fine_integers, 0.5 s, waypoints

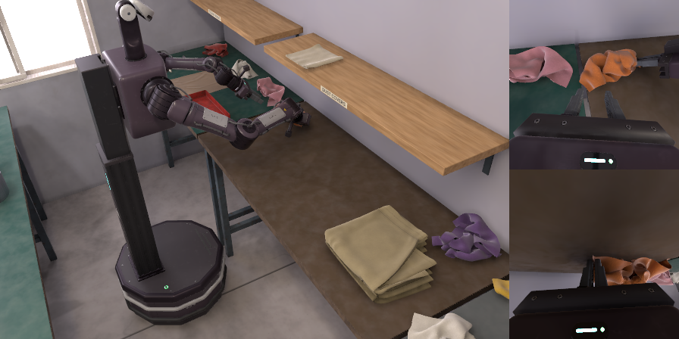R 717 -63 17, 53 47 -70, -64 77 3, 3. L 598 123 93, 71 -19 -68, -26 -97 0, 40. Base. Camera -272 -1699 1176, 33 73 -59, 89 -45 -7
71689,-6306,1659,-7991,22377,3736,255,59831,12288,9328,27656,-3605,12095,4009,0,0,0

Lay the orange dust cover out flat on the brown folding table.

70792,-6747,2459,-8065,22495,3727,567,59747,12280,9318,27626,-3388,12028,4009,-1,72,4
